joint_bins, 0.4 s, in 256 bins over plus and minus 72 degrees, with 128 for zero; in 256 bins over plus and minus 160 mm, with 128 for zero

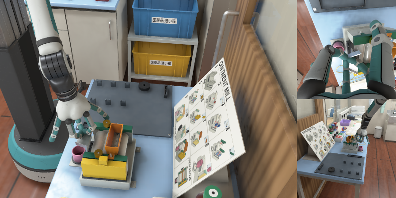R joints 61 81 50 12 40 -11, 444 -620 104, 20 -7 -98, 50 -85 17, 1, tips 0 -7 132, 90 -29 145, 6 7 132, -6 7 133, -98 -32 142. Torso joints 929. Base. Camera 679 -1193 776, -4 75 -66, 100 8 4

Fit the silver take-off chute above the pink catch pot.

128 132 124 128 128 128 0 128 128 128 128 128 128 128 128 128 128 128 128 128 128 128 128 128 128 128
